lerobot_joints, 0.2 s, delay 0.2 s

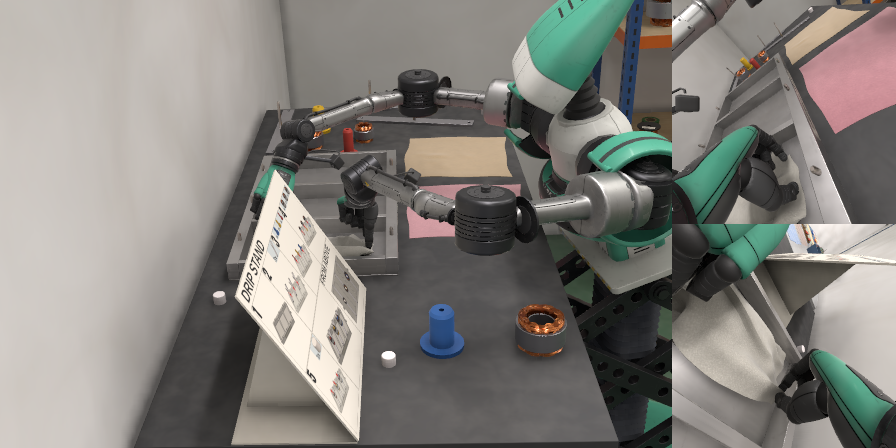R joints 108 42 -93 73 109 -48 -62, 708 -163 49, 42 -9 -90, 20 98 0, 0, tips 15 42 123, 16 56 125, 6 46 62, -10 43 56, -23 42 51. L joints 111 16 -97 85 114 -51 -31, 503 -123 25, 0 -1 -100, 3 100 -1, 20, tips 15 -23 125, 15 -71 125, 6 -44 74, -10 -40 66, -21 -39 59. Torso joints 141. Base. Camera 722 1360 845, -9 -88 -46, -99 14 -7
{"right_j1.pos": 107.9, "right_j2.pos": 42.1, "right_j3.pos": -93.0, "right_j4.pos": 73.1, "right_j5.pos": 108.7, "right_j6.pos": -48.2, "right_j7.pos": -62.4, "right_grip.pos": 0, "right_thumb_x.pos": 15.0, "right_thumb_y.pos": 41.9, "right_thumb_z.pos": 122.6, "right_index_x.pos": 16.4, "right_index_y.pos": 55.6, "right_index_z.pos": 124.6, "right_middle_x.pos": 6.1, "right_middle_y.pos": 45.5, "right_middle_z.pos": 62.0, "right_ring_x.pos": -10.4, "right_ring_y.pos": 43.4, "right_ring_z.pos": 55.8, "right_little_x.pos": -22.6, "right_little_y.pos": 42.4, "right_little_z.pos": 50.7, "left_j1.pos": 110.7, "left_j2.pos": 16.4, "left_j3.pos": -97.5, "left_j4.pos": 85.4, "left_j5.pos": 113.6, "left_j6.pos": -50.9, "left_j7.pos": -30.8, "left_grip.pos": 20, "left_thumb_x.pos": 14.9, "left_thumb_y.pos": -22.8, "left_thumb_z.pos": 124.5, "left_index_x.pos": 15.3, "left_index_y.pos": -71.2, "left_index_z.pos": 125.5, "left_middle_x.pos": 6.3, "left_middle_y.pos": -43.6, "left_middle_z.pos": 73.8, "left_ring_x.pos": -9.6, "left_ring_y.pos": -40.1, "left_ring_z.pos": 66.4, "left_little_x.pos": -21.2, "left_little_y.pos": -39.1, "left_little_z.pos": 59.3, "t1.pos": 141.0, "forward.pos": 0.0, "left.pos": 0.0, "turn_left.pos": 0.0}

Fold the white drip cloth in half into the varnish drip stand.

{"right_j1.pos": 107.9, "right_j2.pos": 42.1, "right_j3.pos": -93.0, "right_j4.pos": 73.1, "right_j5.pos": 108.7, "right_j6.pos": -48.2, "right_j7.pos": -62.4, "right_grip.pos": 0, "right_thumb_x.pos": 16.9, "right_thumb_y.pos": 58.8, "right_thumb_z.pos": 115.4, "right_index_x.pos": 19.2, "right_index_y.pos": 37.9, "right_index_z.pos": 117.0, "right_middle_x.pos": 5.8, "right_middle_y.pos": 45.6, "right_middle_z.pos": 61.6, "right_ring_x.pos": -9.8, "right_ring_y.pos": 43.0, "right_ring_z.pos": 55.3, "right_little_x.pos": -22.3, "right_little_y.pos": 42.4, "right_little_z.pos": 50.8, "left_j1.pos": 110.2, "left_j2.pos": 16.3, "left_j3.pos": -97.6, "left_j4.pos": 85.3, "left_j5.pos": 113.4, "left_j6.pos": -50.7, "left_j7.pos": -31.0, "left_grip.pos": 20, "left_thumb_x.pos": 14.7, "left_thumb_y.pos": -22.7, "left_thumb_z.pos": 124.7, "left_index_x.pos": 15.2, "left_index_y.pos": -70.8, "left_index_z.pos": 125.5, "left_middle_x.pos": 6.2, "left_middle_y.pos": -43.8, "left_middle_z.pos": 74.5, "left_ring_x.pos": -9.7, "left_ring_y.pos": -40.9, "left_ring_z.pos": 66.0, "left_little_x.pos": -21.0, "left_little_y.pos": -39.1, "left_little_z.pos": 59.3, "t1.pos": 141.0, "forward.pos": 0.0, "left.pos": 0.0, "turn_left.pos": 0.0}
